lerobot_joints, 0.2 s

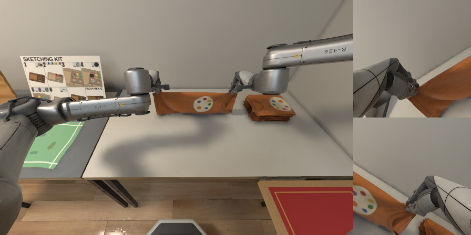R joints 106 74 -112 111 -142 40 -85, 683 -270 174, 34 7 -94, 94 0 34, 0, tips 17 41 136, 25 54 135, 6 56 136, -11 52 131. L joints 63 48 -66 121 20 -82 87, 685 90 176, 35 -7 -94, -94 0 -35, 0, tips 17 -40 135, 26 -52 135, 6 -53 135, -11 -51 131. Torso joints 639. Base. Head 0 46. Camera 136 -1 559, 69 0 -72, 0 -100 0
{"right_j1.pos": 105.6, "right_j2.pos": 74.2, "right_j3.pos": -112.0, "right_j4.pos": 111.5, "right_j5.pos": -141.8, "right_j6.pos": 39.8, "right_j7.pos": -85.1, "right_grip.pos": 0, "right_thumb_x.pos": 16.8, "right_thumb_y.pos": 40.9, "right_thumb_z.pos": 135.7, "right_index_x.pos": 24.6, "right_index_y.pos": 53.9, "right_index_z.pos": 135.5, "right_middle_x.pos": 6.4, "right_middle_y.pos": 56.3, "right_middle_z.pos": 135.6, "right_ring_x.pos": -11.0, "right_ring_y.pos": 51.7, "right_ring_z.pos": 131.1, "left_j1.pos": 63.4, "left_j2.pos": 47.8, "left_j3.pos": -66.5, "left_j4.pos": 120.7, "left_j5.pos": 19.5, "left_j6.pos": -81.7, "left_j7.pos": 87.2, "left_grip.pos": 0, "left_thumb_x.pos": 16.7, "left_thumb_y.pos": -39.8, "left_thumb_z.pos": 135.4, "left_index_x.pos": 26.0, "left_index_y.pos": -51.6, "left_index_z.pos": 134.8, "left_middle_x.pos": 5.9, "left_middle_y.pos": -53.2, "left_middle_z.pos": 135.4, "left_ring_x.pos": -11.3, "left_ring_y.pos": -51.2, "left_ring_z.pos": 131.2, "t1.pos": 639.4, "forward.pos": 0.0, "left.pos": 0.0, "turn_left.pos": 0.0, "pan.pos": 0.1, "tilt.pos": 46.1}

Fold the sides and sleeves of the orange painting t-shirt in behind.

{"right_j1.pos": 101.9, "right_j2.pos": 75.6, "right_j3.pos": -110.1, "right_j4.pos": 116.9, "right_j5.pos": -147.5, "right_j6.pos": 43.5, "right_j7.pos": -81.0, "right_grip.pos": 0, "right_thumb_x.pos": 19.8, "right_thumb_y.pos": 63.2, "right_thumb_z.pos": 127.7, "right_index_x.pos": 22.9, "right_index_y.pos": 45.6, "right_index_z.pos": 131.5, "right_middle_x.pos": 5.8, "right_middle_y.pos": 50.7, "right_middle_z.pos": 133.1, "right_ring_x.pos": -11.0, "right_ring_y.pos": 52.2, "right_ring_z.pos": 131.1, "left_j1.pos": 60.2, "left_j2.pos": 47.8, "left_j3.pos": -67.8, "left_j4.pos": 124.2, "left_j5.pos": 15.8, "left_j6.pos": -83.8, "left_j7.pos": 89.0, "left_grip.pos": 0, "left_thumb_x.pos": 19.6, "left_thumb_y.pos": -60.7, "left_thumb_z.pos": 128.3, "left_index_x.pos": 22.4, "left_index_y.pos": -42.8, "left_index_z.pos": 131.5, "left_middle_x.pos": 5.7, "left_middle_y.pos": -48.0, "left_middle_z.pos": 132.8, "left_ring_x.pos": -11.3, "left_ring_y.pos": -51.6, "left_ring_z.pos": 131.4, "t1.pos": 639.5, "forward.pos": 0.0, "left.pos": 0.2, "turn_left.pos": 0.0, "pan.pos": 0.0, "tilt.pos": 46.1}
